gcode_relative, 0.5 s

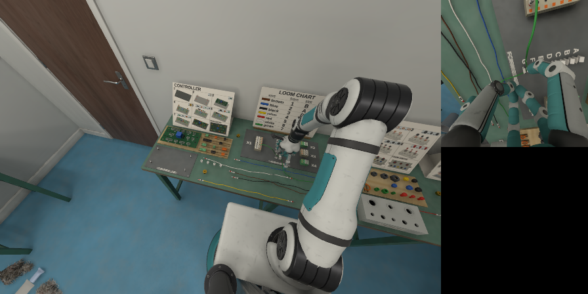R 566 -32 961, 0 0 -100, 40 -92 0, 2, tips 0 -8 147, 47 -15 147, 6 6 147, -7 7 147, -83 -27 146. Base. Camera 11 204 1760, 53 14 -83, 25 -97 0

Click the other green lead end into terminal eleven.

G91 G1 X-6.6 Y-16.6 Z10.7 A0.1 B-0.4 C-2.7 S0.0
M100 (thumb) 0.0 1.8 -11.9
M100 (index) 56.4 -18.1 -9.9
M100 (middle) 0.3 -1.6 -11.1
M100 (ring) 1.4 -1.4 -11.3
M100 (little) -23.9 -7.6 -13.0
